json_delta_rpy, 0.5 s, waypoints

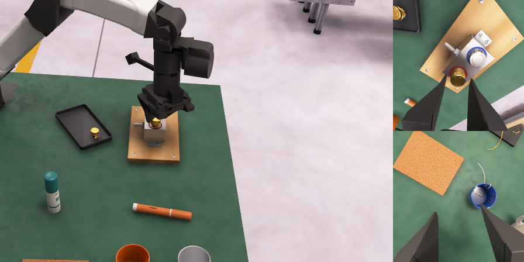R 346 -316 107, 34 19 -92, 77 -62 16, 75. L 489 259 81, 5 -8 -100, 78 62 -1, 40. Camera 613 -622 776, -2 77 -63, 99 12 11

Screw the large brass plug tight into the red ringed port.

{"left": {"position": {"x": -1.5, "y": -1.1, "z": -1.0}, "rotation": {"roll": 0.3, "pitch": 0.5, "yaw": 58.8}}}
